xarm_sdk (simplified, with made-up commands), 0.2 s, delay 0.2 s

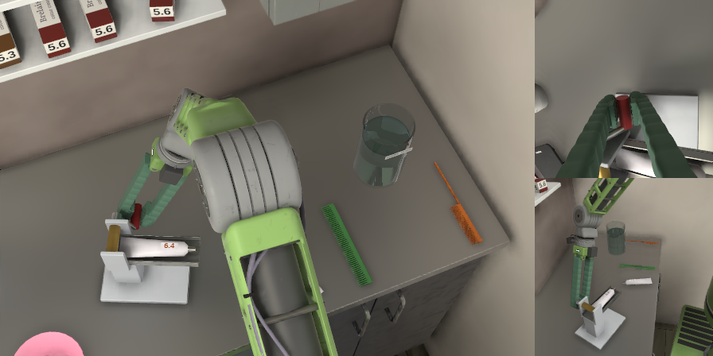R 292 -618 111, 43 0 -90, -89 19 -42, 18. Camera 174 50 1388, -10 -48 -87, -98 18 1
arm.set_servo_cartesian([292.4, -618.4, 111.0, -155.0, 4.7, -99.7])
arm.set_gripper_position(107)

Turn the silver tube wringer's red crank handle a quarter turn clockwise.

arm.set_servo_cartesian([292.3, -618.5, 110.9, -155.0, 4.8, -99.7])
arm.set_gripper_position(100)
